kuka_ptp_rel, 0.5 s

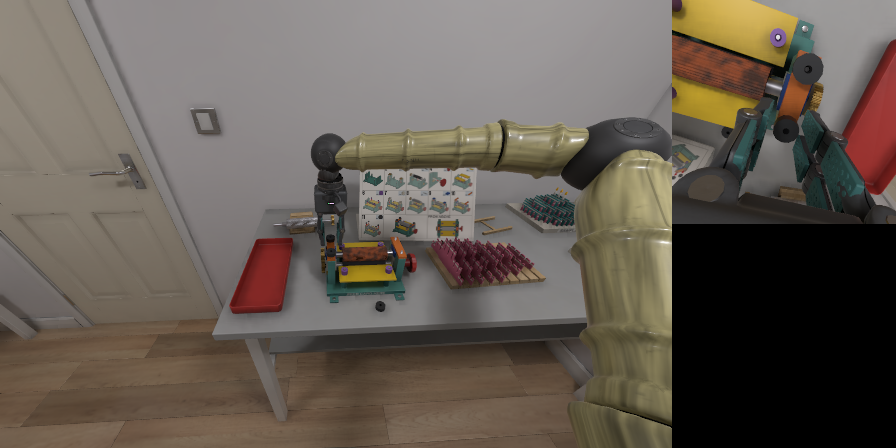R joints 118 31 76 108 113 84 -108, 654 -10 132, 0 0 -100, -3 100 0, 34. Torso joints 463. Base. Camera 139 -4 511, 83 -3 -55, -4 -100 0

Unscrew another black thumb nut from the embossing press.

PTP_REL {A1 6.12, A2 -1.84, A3 -7.52, A4 -0.02, A5 4.29, A6 -5.50, A7 54.49}
